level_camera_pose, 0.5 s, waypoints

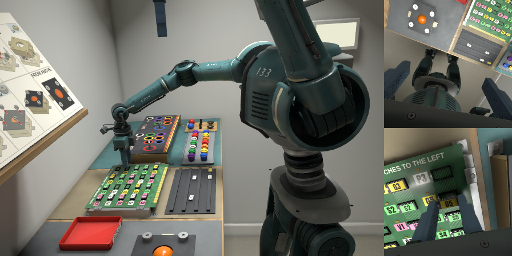R -297 559 1195, 0 100 -1, 12 1 99, 31. L -74 44 827, 0 100 0, -7 0 100, 110. Base. Camera 1482, -2 34 94, 100 7 0
R426640549500600499512501599031 L481511457500600500493500600110 B500500500

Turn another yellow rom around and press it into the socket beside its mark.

R425641549499600499508501600015 L482511457
